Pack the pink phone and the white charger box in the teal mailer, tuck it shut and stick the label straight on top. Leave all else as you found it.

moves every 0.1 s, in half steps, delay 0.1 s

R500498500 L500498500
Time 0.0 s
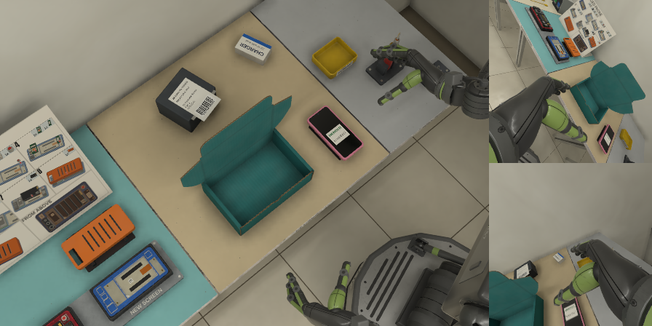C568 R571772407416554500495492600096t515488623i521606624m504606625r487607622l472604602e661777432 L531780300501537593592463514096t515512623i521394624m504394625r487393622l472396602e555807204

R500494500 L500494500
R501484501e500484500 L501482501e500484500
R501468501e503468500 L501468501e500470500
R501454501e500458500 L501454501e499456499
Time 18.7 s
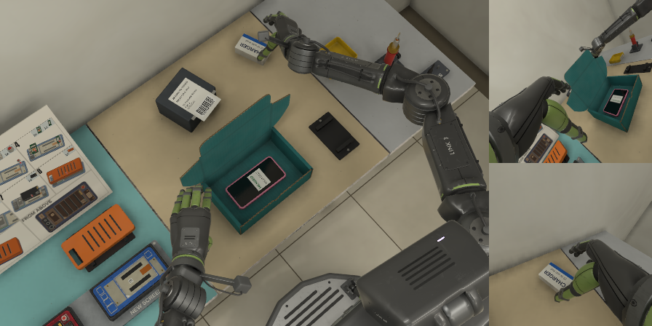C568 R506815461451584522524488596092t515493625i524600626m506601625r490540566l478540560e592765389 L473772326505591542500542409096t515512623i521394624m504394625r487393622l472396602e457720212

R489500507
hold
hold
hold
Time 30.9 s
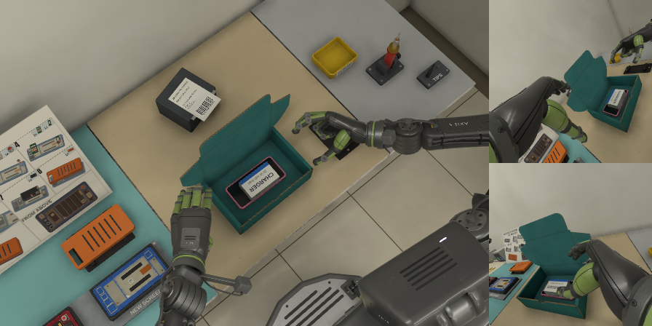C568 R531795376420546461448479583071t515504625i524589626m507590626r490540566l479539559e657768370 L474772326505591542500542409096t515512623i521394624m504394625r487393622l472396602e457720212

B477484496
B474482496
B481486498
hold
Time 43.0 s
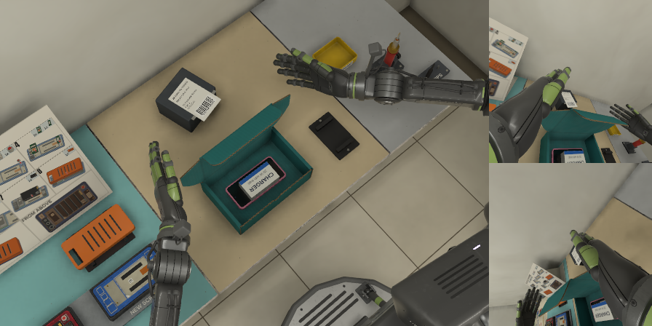C568 R519774403408494461462541583030t555604574i526644597m504654602r483645597l461623585e645760381 L468773354559532574577506437030t555396575i527356596m505347602r482355597l461379588e455776228

L487506502502494464500
R501498498 L487506502501494466500
L487504502501492466500
L487504502501492463500
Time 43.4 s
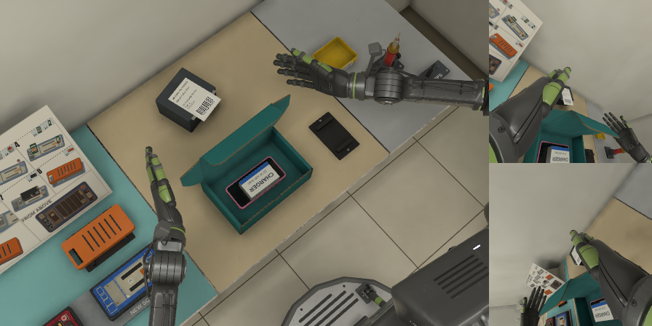C568 R519775403408494461462541583030t555604574i526644597m504654602r483645597l461623585e645760381 L465774355561515578579485441030t555396575i527356596m505347602r482355597l461379588e456779228

L487504502501492463500
L487502502502492464500
L489504503501492466500
L493502500501496478500
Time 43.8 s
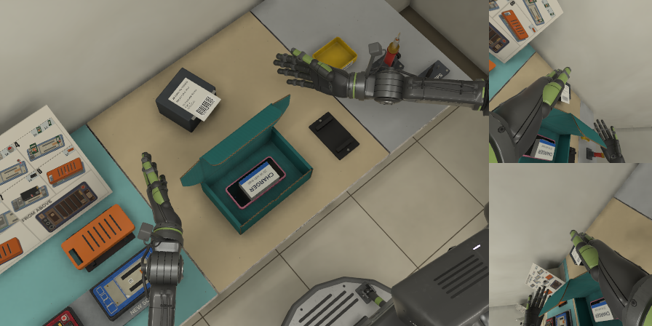C568 R519775403408494461462541583030t555604574i526644597m504654602r483645597l461623585e645760381 L462775356558498582576464445030t555396575i527356596m505347602r482355597l461379588e457782228

hold
hold
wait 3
R502498497
hold
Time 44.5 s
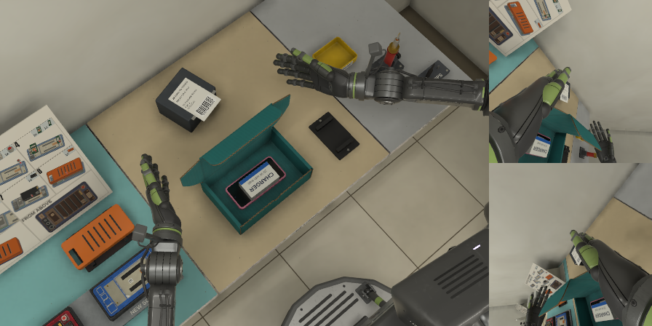C568 R519775403408494461462541583030t555604574i526644597m504654602r483645597l461623585e645760381 L462775356557494582574460446030t555396575i527356596m505347602r482355597l461379588e457783228

hold
hold
R490498485 L515496506
R478500474 L529498514
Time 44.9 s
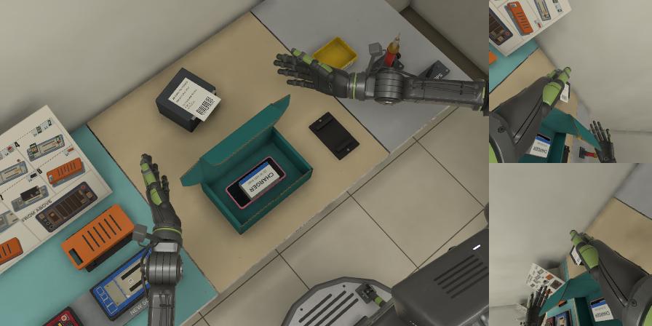C568 R519774402408495461462541583030t555604574i526644597m504654602r483645597l461623585e645760381 L462775356557494582574460446030t555396575i527356596m505347602r482355597l461379588e457783228

R475500467 L537498517
R478498466 L538498515
R487498462 L539498504
R498498460 L539498493
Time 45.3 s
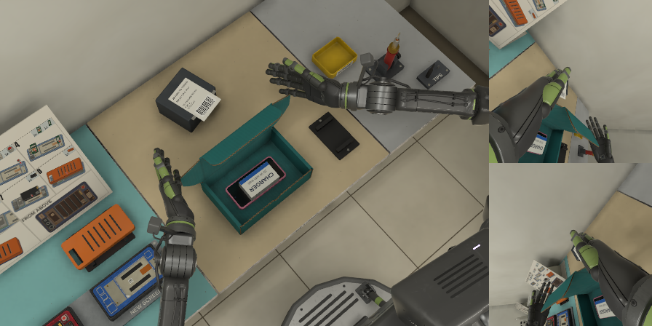C568 R514775396408494461462541583030t555604574i526644597m504654602r483645597l461623585e642770381 L469775360557494582574460446030t555396575i527356596m505347602r482355597l461379588e458787233

R508498458e507512495 L540498484l499498497e506512494
R512498456l499499501e510510494 L542498483501500498500e507512492
R507500453e506516494 L544502484l498499498
R500502452e501526494 L547502488l498500499
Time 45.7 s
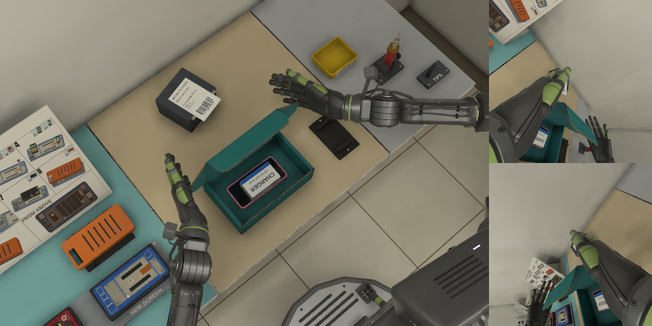C568 R516775389408496462464540584030t555604574i526644597m504654602r483645597l461625582e644773380 L476775356556496583575460448030t555396575i527356596m505347602r482355597l461377585e459790231

R492502454e491534495 L544504496l498500498
R487504455l499497503e485542494 L543504502l498500497
R484506456l499497504e482542494 L542506504
R488508456e484542491 L539508500l499500497
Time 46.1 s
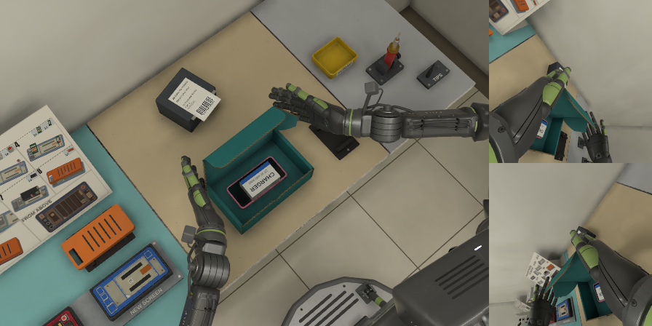C568 R515776380408495462463540584030t555604574i526644597m504654602r483645597l460623585e644779379 L485776356556495583575460447030t555396575i527356596m505347602r482355597l460377585e462794232

R502512457e497542485 L539512488
R514516457496496502500l499496505e509542480 L537518476l498502503
R520522458e516542477 L533524471l498503504
R521526459497496501500l498495505e519534476 L532526470l497503505
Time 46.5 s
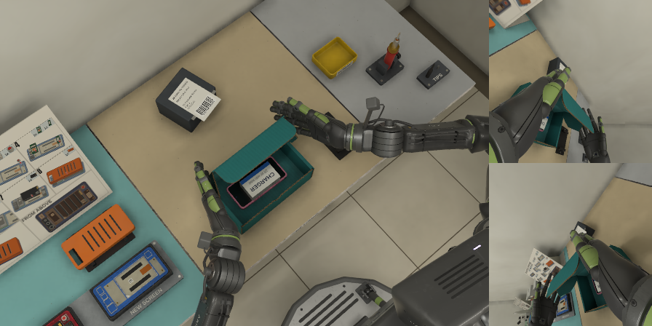C568 R517779373408495462463540584030t555604574i526644597m504654602r483645597l461625584e643787376 L492779352556495583575460447030t555396575i527356596m505347602r482355597l461374580e464799232

R520528461501496498500l498494506e521522480 L531526472500502500500l497504505
R519532460502494497500e521510484 L532532473496504502500
R518532464507488492500r497499501l497497502 L531534474492512507500r500500499l496505506
R517534466510482487500r496498502 L529534475488518512500l496506506
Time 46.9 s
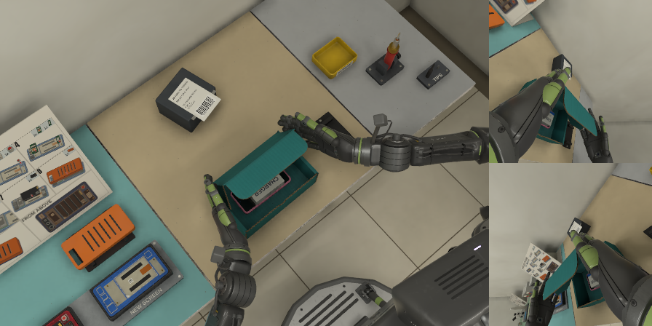C568 R522785366408499460463538585030t555604574i526644597m504654602r487647595l461621588e648792372 L497785346557499582576463447030t555396575i527356596m505347602r483354597l462375582e467802226

R518532469512478484500r496497504l498500499 L525532477486524515500r499501501
R519532472514474480500r495496505 L524534479483526518500r498501502l496504503
R517532475517474480500r494496505l499501499 L521534480483526520500r498501502l496502502
R515534479517474480500r494494507l500501499 L518534481485526521500r498504504l497501501
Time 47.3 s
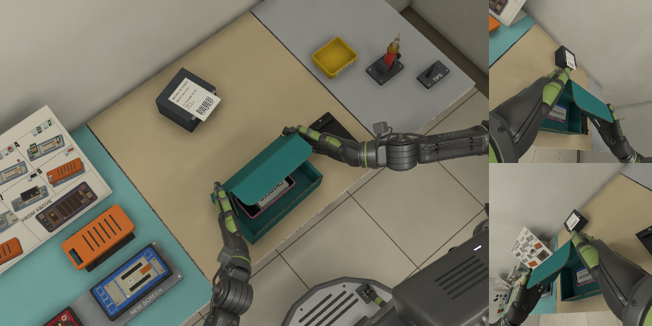C568 R526792361416517448455532583031t555604574i526644597m507655600r484648593l459620587e652783373 L501792341567517572573468440030t555396575i527356596m505347602r484352594l459378585e463793222

R515534479517474480500t499501500i500500499m496497503r495494507l501502499 L517534480485526521500m499500500r497503504
R517534480518474481500t499500501m496497504r497494507l502502499 L513534478485524521500r497504505l499501502
R527530493512476484500i500499501m495496504r499495506 L499528469487522514500t499500501m496502503r497506506l503499500
R541524510506480490500t494501503m495496505 L480522463490520508500t496500503r499504504l503498499
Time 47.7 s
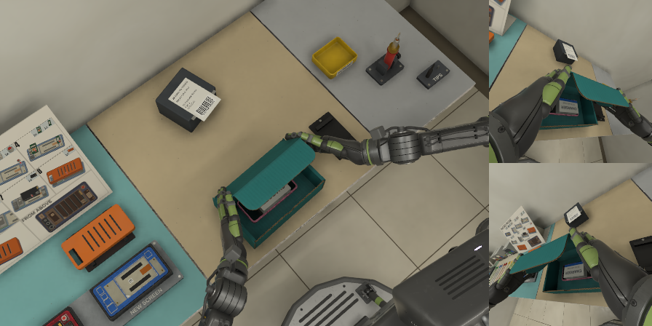C568 R531798359428536441446524581031t562604570i527644595m506655599r479643599l460623585e654775375 L503798336572536559568475431031t560396571i527356596m506345600r481354596l456379587e459784220

R548514525504484493500t492501504m496496504r502500499l500501498 L466514459494516506500t495500503m497503503r500503503l503498498
R546502532502490497500t495500503m500500501r503503496 L461502459498512503500t496500502m499501501r501501501
R530498520501494498500t498500502m502502498l500500499 L476498474m501500499r501499499
R512498507t501500500l500499501 L492498490t501500500m501499499r501498498
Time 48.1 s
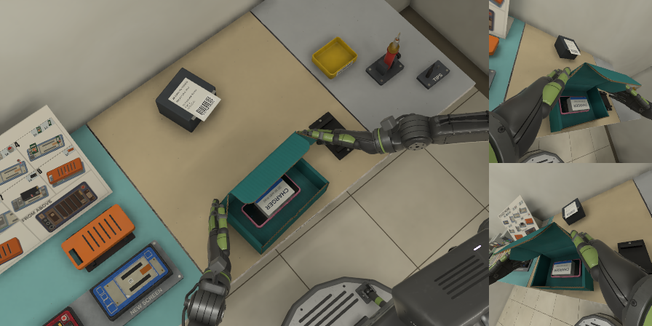C568 R540801364436541435440525576029t553604575i527643597m502652603r481643599l460624584e661767373 L496801328576540551562475426029t554396575i527356596m503347603r481358600l460377585e459774211

Rt502500499 Lt500499499
Rt500501499 Lt501500499
hold
hold
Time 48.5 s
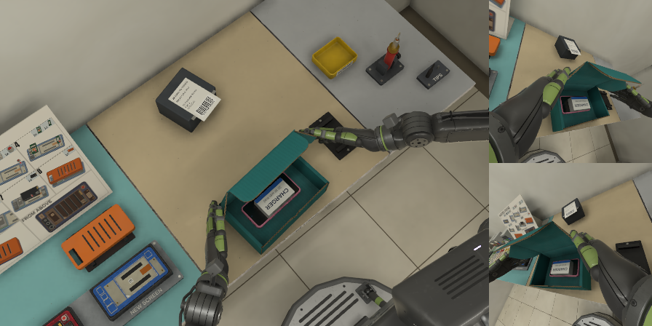C568 R541801364436541435439525575029t555604574i527643597m504654602r482644598l460623585e662766372 L495801327577540550562475426029t555396574i527356596m504347602r482356598l460377585e459773210

R496478507490508508500t502499500 L495480501505490491500
R492460518482516515500t501499500 L490462506511480481500
R491450523478518517500 L488454505513474478500
R491450523478518517500 L490452506514474476500
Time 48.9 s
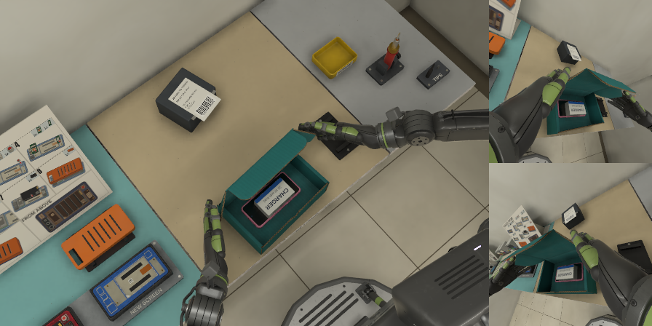C568 R539795367429531436443528577030t555604574i527643597m504654602r482644598l460623585e663766372 L494796329574531559567473430030t555396574i527356596m504347602r482356598l460377585e460773208

R489450523476520518500 L488452505514474476500
R489450523476520518500 L489454507514474476500
R490450522476518518500 L489454507514474476500
R486450520478518517500 L490454508514472476500e508536507
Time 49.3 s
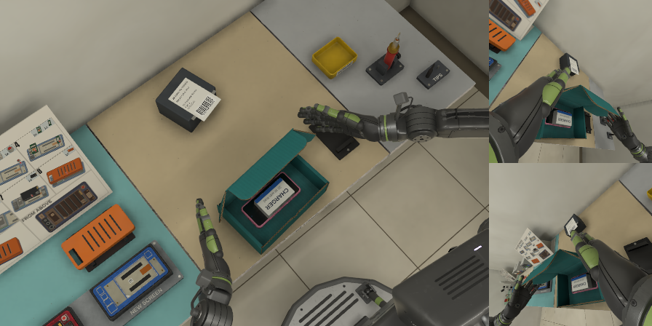C568 R536784372418510444450534579030t555604574i527643597m504654602r482644598l460623585e663766371 L491786331565513575574467441030t555396574i527356596m504347602r482356598l460377585e461775206

R480458507480516514500 L496454511514474476500
R475466495484514512500 L503456518513476478500e509568536
R476478486489508507500 L513470521508484486500e512576547
R478490478 L522486522e515570550
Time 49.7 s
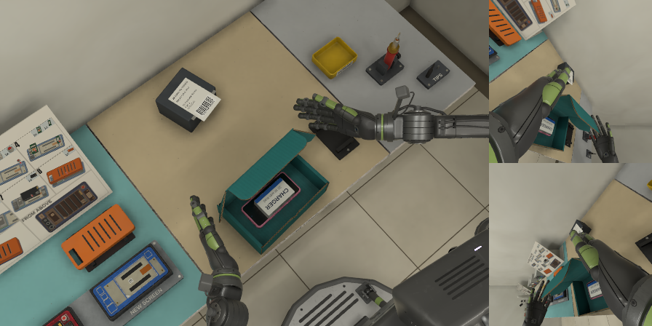C568 R531775374412496453455540580030t555604574i527643597m504654602r482644598l460623585e661771372 L490776334551496586578460452030t555396574i527356596m504347602r482356598l460377585e463786210

R483500474 L529498517501498498500e518560545
R488504470 L534504513e516550540
R489506468e485522503 L535506511
R487506467e482522503 L532506512
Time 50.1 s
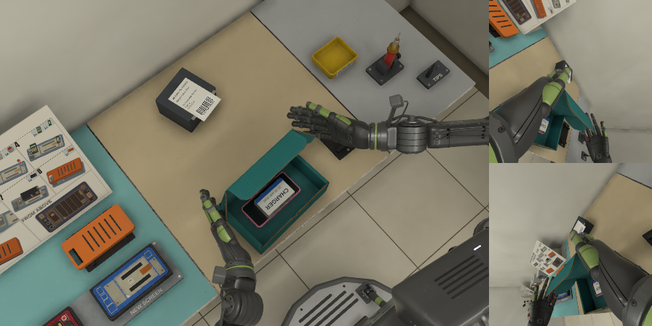C568 R528775368412495453455541580030t555604574i527643597m504654602r482644598l460623585e657777373 L496776338549495587578459453030t555396574i527356596m504347602r482356598l460377585e467799220

R483506469e479526504 L530504515l500501501
R480506475e474524505 L527504518
R486502485e482516503 L518504513
R493500492 Ll499502503
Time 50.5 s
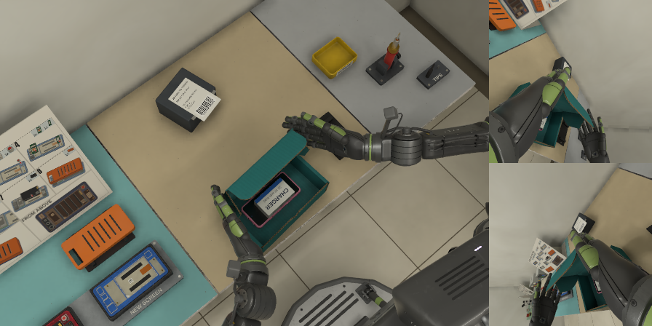C568 R525777363411495454456540580030t555604574i527643597m504654602r483647595l461624584e652782374 L501777341549495587579460454030t555396574i527356596m504347602r483353595l461376584e469805227

Rr499498502l499499502 Ll498503503
Rl498498502 Lr498503504l498503503
Rr498498503 Ll498501501
Rl498499501 Lr498504505l498502502
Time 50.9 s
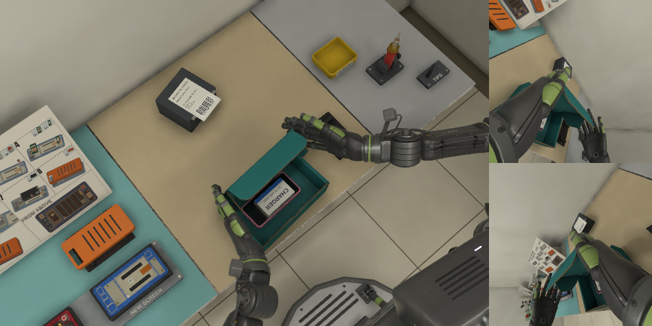C568 R525777363411496454457540581030t555604574i527643597m504654602r483647594l461624584e652783374 L502777341548496587579460454030t555396574i527356596m504347602r483353595l461377585e469805228

Rl498498502 Lr498504504
R495498497r498496505 L502498508l499502502
R488494500l499498502 L498494515502504497500r498504505l499502502
R483494506498500503500l499498502 L494494522502506497500r498505506
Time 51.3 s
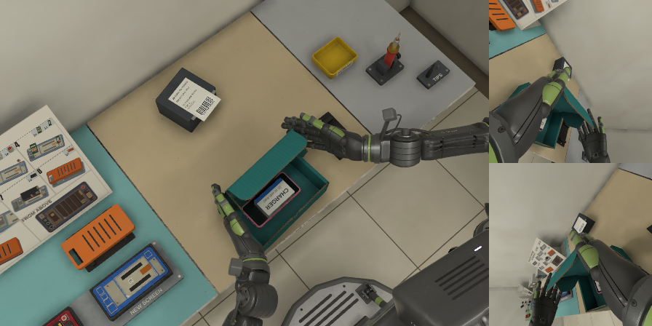C568 R524777363411496454457540581030t555604574i527643597m504654602r483647595l460623585e651783374 L501777342548496587580460454030t555396574i527356596m504347602r483353595l460377585e469805229

R480496511498502503500r498494506 L487496527502508497500
R478496515496502502500r499494507 L483498529503510495500r499507508
R477496516496502502500l500498502 L483498529505510496500r499508508
R474496517r500494507 L482498531r499507508
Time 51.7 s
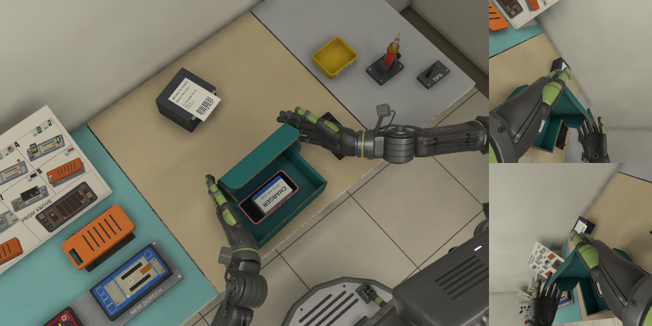C568 R521776367410496458460540582030t555604574i527643597m504654602r481647595l459623585e648784375 L497776347551496586578460452030t555396574i527356596m504347602r482352594l460378586e467803231

R474496517498500503500 L482498531502508497500r499508509
R475496515498502503500 L483496529502510497500l500501501
R476496514 L483496529503510495500r499509510
R481496509497500505500r500493508 L489496523505508496500
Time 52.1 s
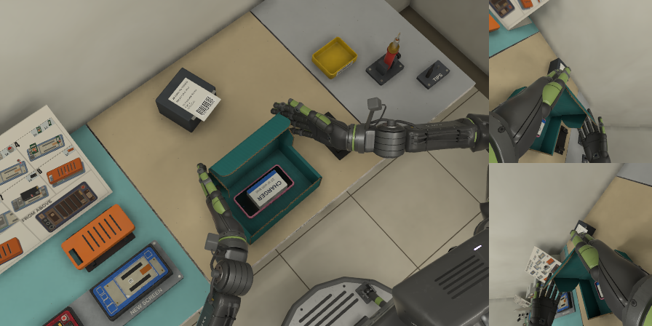C568 R516776372408497461463540584030t555604574i527643597m504654602r481647595l460622586e643786377 L493776353554497584576460450030t555396574i527356596m504347602r482353595l460378586e465801234

R487496502r501493508 Lr500509510
R494496494r501492508 Lr500509510
L509496501l500501501
Rr500492508 Lr500509509
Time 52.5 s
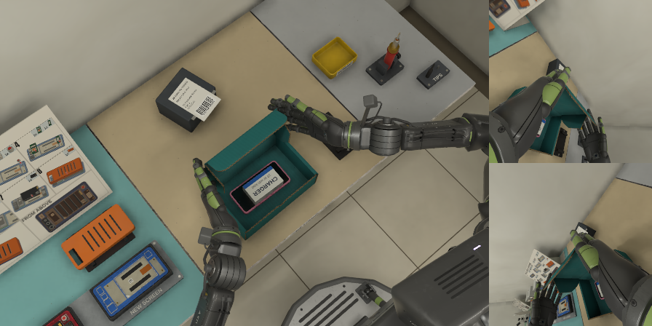C568 R515776374407496463465541584030t555604574i527643597m504654602r482646596l460622586e641787377 L491776355555497584576460449030t555396574i527356596m504347602r482354596l460378585e465800235

Rr500492509 Lr500510510
Rl500499501 L508496502
hold
Rr500491509l501499501 Ll501501501
R499500490l501499502 L513500501505504496500
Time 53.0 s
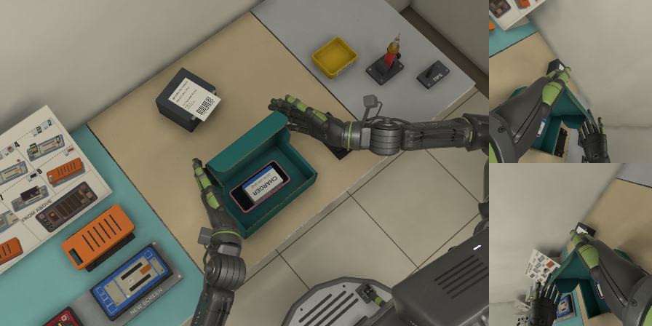C568 R515776374407496463465541584030t555604574i527643597m504654602r482646596l460622586e641787377 L490776355554497584576460449030t555396574i527356596m504347602r482355597l459378585e465800235

R504506486498492503500l501500501 L519508499505498496500r500510510e511518504
R510510478 L525512494503494495500
R514512471497496505500 L530514488503494495500
R514514469495500504500r498493508e511534481 L531514483503498495500
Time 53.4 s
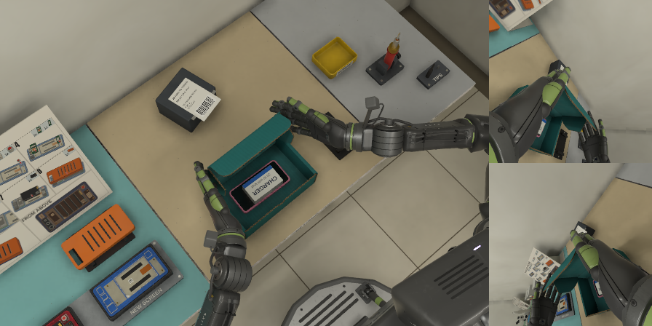C568 R517778373408497462464540584030t555604574i527643597m504654602r484644598l461623586e643787376 L492778354551497586578460452030t555396574i527356596m504347602r485356598l461377585e466803235

R515516467r497493507e513538478 L530516480503502495500r496508507
R515518467r496495505l499498502e512536475 L528516479r495507506
R515518467r495494506e514530476 L528518479r494506506l500501502
R514518469496494502500r494496504l499499501e516518481 L527518481502506497500r494507506
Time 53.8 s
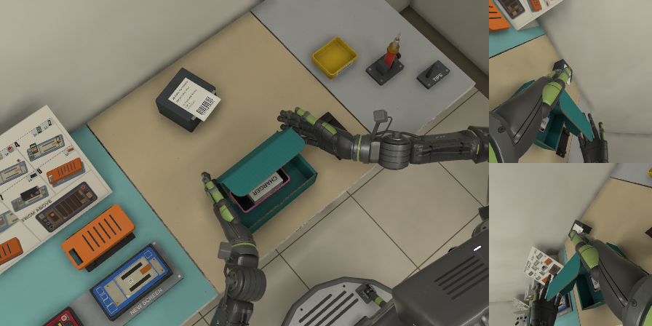C568 R521781368407496464465540585030t555604574i527643597m504654602r486642601l461623585e646793372 L496781349548497588580461455030t555396574i527356596m504347602r486359601l460377584e470807232

R513520470497494501500e517508487 L526518483r493506505
R510516476497494501500r493495504 L521514487500508496500r493503503
R503508483r493496504 Lr493502502l501503504
Rr493497503 Lr493502502
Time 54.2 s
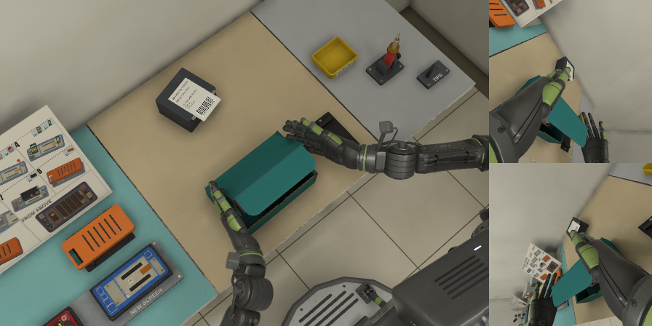C568 R524784364407498463465539585030t555604574i527643597m504654602r485642601l459624584e650795369 L500785345549497587580461454030t555396574i527356596m504347602r484359601l459376583e472808228

Rr493498502l501498503 L508500502502504497500r494503503
Rr493498501 Lr494503503l502505506
Rr493499500l502497503 L506500501r495502502l503505506
R502506489498492499500r493497502l502496505 L509506496499508497500r495502501
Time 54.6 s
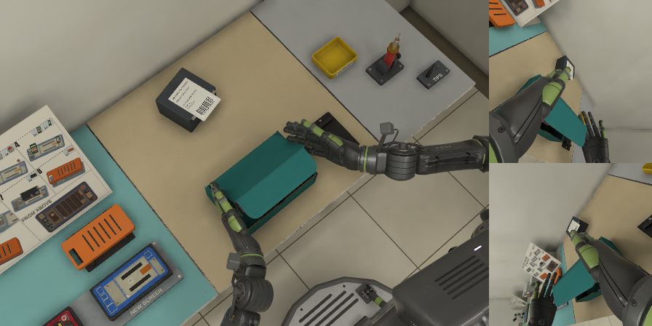C568 R524785363407498462464539585030t555604574i527643597m504654602r483643600l459624583e650795369 L500785345550498587580462454030t555396574i527356596m504347602r482357600l459376584e472808228

R507516483503488495500r493499501l502496504 L516516488496514502500r495501501
R513524478508484491500r493499500l502497503 L520522482493520508500r495501500
R514528476510480487500 L519524479489526510500
R515528479512478484500r494500499 L517524480487528514500r496501500
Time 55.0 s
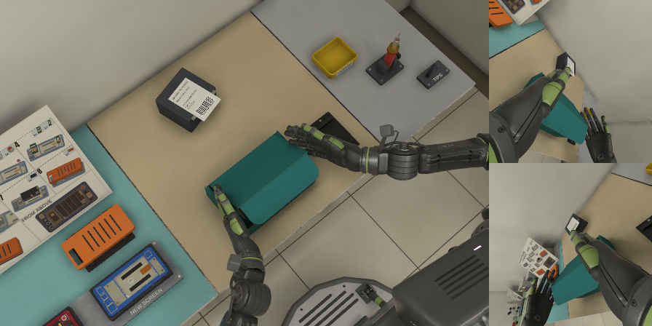C568 R526788361410504457461536585030t555604574i527643597m504654602r481643600l460623585e652792369 L502788342556503583578464449030t555396574i527356596m504347602r481357599l460378586e469804224

R516528481515478483500r495499500l502498503 L514524480486528515500r497501501
R516528484516478481500r495500500l501497503 L511526481487528518500r498501501l502502501
R517528487518478481500r496499501l501498502 L511528481487526522500r499500501
R519526491517480482500l500500499 L509528480486522524500r499499500
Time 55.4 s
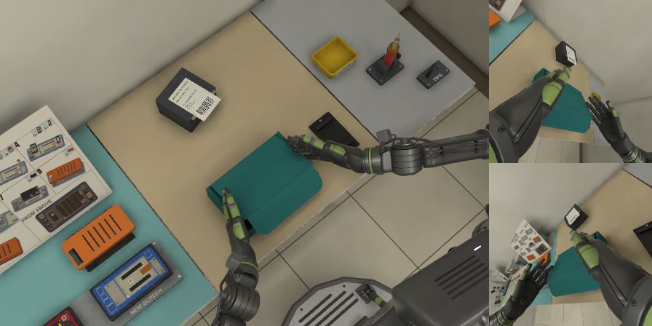C568 R529794356419520445452531582030t555604574i527643597m504654602r481643598l461621587e655783372 L506794338569519570571467438030t555396574i527356596m504347602r480358600l461380588e463792219

R524524495516482484500r497500500l499503498 L509528480486520524500r500498499l499498498
R530518504514484487500r497501499 L496522475491518520500
R538510518510488492500r497502498l499501499 L476512465495516513500r500499498
R542502527507490495500r501501499l499501499 L460504458496512507500l499499499
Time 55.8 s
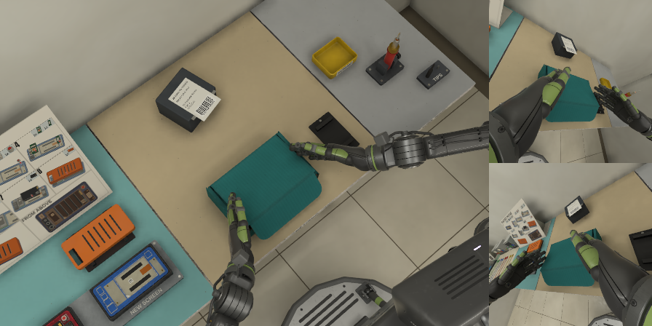C568 R534800355431536438444527578030t555604574i527643597m504654602r479644598l461623586e657775373 L507801333574536556566474430030t555396574i527356596m504347602r481356599l461378586e460784217

R545500531506492497500r504500499l500499500 L457498459497510505500r501498497
R535498523503494499500r504500500l500499500 L467498469500506504500r502497496
R516496512l500500499 L486498485r502497496
R503498502500498500500
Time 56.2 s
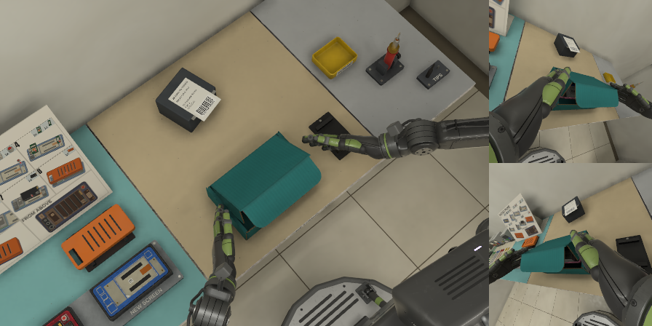C568 R543801361436541435440525576030t555604574i527643597m504654602r481644597l460621587e665768370 L499801325576541550562475426030t555396574i527356596m504347602r482358601l460378585e460773208

L500498500
hold
hold
R503478490 L499472497494510506500
